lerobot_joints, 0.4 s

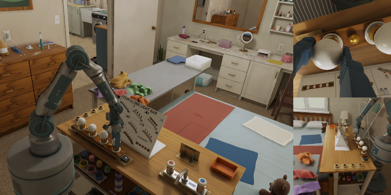R joints 30 25 129 0 27 1, 384 -204 902, 0 0 -100, 51 86 0, 53. Torso joints 187. Base. Camera -485 -1060 1863, 72 52 -46, 62 -78 7
{"j1.pos": 30.0, "j2.pos": 24.6, "j3.pos": 128.8, "j4.pos": -0.2, "j5.pos": 26.8, "j6.pos": 0.8, "grip.pos": 59, "t1.pos": 186.6, "forward.pos": 0.0, "left.pos": 0.0, "turn_left.pos": 0.0}

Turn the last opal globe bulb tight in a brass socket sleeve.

{"j1.pos": 31.8, "j2.pos": 26.5, "j3.pos": 125.1, "j4.pos": -0.1, "j5.pos": 28.4, "j6.pos": 54.9, "grip.pos": 54, "t1.pos": 186.6, "forward.pos": 0.0, "left.pos": 0.0, "turn_left.pos": 0.0}
